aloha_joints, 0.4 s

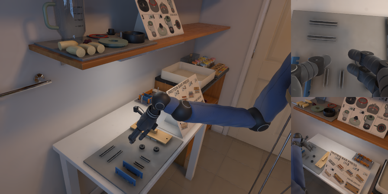R joints 4 17 -29 113 21 -90 118, 680 -162 128, 40 -9 -91, -28 -96 -3, 31, tips 0 -28 177, 15 26 178, -15 26 178. Torso joints 930. Base. Camera 443 531 732, 25 -85 -46, -95 -31 6
[0.066, 0.302, -0.510, 1.971, 0.367, -1.569, 2.055, 0.20, 0.000, -0.028, 0.177, 0.015, 0.026, 0.178, -0.015, 0.026, 0.178, 0.930, 0.000, 0.000, 0.000]

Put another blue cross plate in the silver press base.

[0.161, 0.187, -0.615, 1.830, 0.367, -1.788, 2.103, 0.21, 0.000, -0.028, 0.177, 0.015, 0.026, 0.179, -0.015, 0.027, 0.179, 0.931, 0.000, 0.000, 0.000]
